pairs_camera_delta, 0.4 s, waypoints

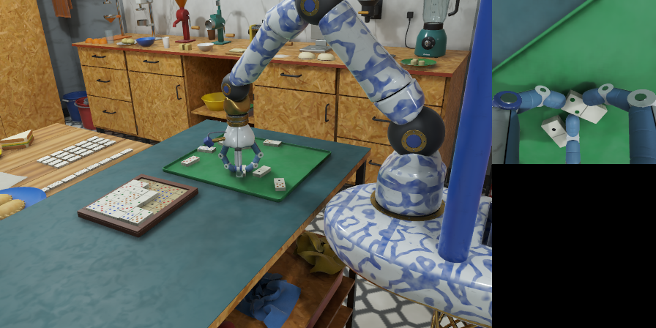R -15 26 1219, 5 91 42, 6 -42 91, 27, tips 0 -20 131, 20 9 132, -20 10 132. Base. Camera 546, -5 -91 -42

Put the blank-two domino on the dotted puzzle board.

position x=+0 y=-4 z=-2 rotation rx=+0.0 ry=-0.2 rz=-0.1 grip=-15 thumb thumb_x=+0 thumb_y=+0 thumb_z=+0 index index_x=-6 index_y=-1 index_z=-3 middle middle_x=+5 middle_y=-1 middle_z=-3 | base forward=+0 left=+0 turn_left=+0.0
